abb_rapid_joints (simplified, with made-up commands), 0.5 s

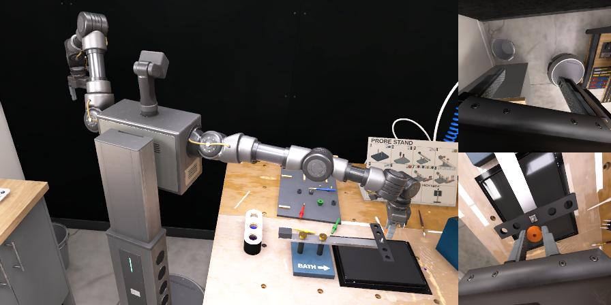R joints 148 83 108 18 49 72 -138, 151 -920 166, 0 0 -100, 99 13 0, 28. L joints 159 10 118 116 19 44 132, 308 576 344, 0 0 -100, 0 -100 0, 110. Torso joints 780. Base. Camera -1001 -755 1083, 79 32 -51, 39 -92 2
T_ROB_R: MoveAbsJ [148.2,82.7,108.5,18.4,49.1,72.0,-137.6], v10, fine, tool0;
T_ROB_R: g_MoveTo 27.8;
T_ROB_L: MoveAbsJ [159.5,10.3,117.8,115.6,18.9,44.1,131.5], v10, fine, tool0;
T_ROB_L: g_MoveTo 110.0;
Set_torso [779.9];
Set_base [0.0,0.0,0.0];

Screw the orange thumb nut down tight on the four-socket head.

T_ROB_R: MoveAbsJ [146.7,82.3,103.7,19.3,59.2,66.6,-128.7], v40, fine, tool0;
T_ROB_R: g_MoveTo 23.0;
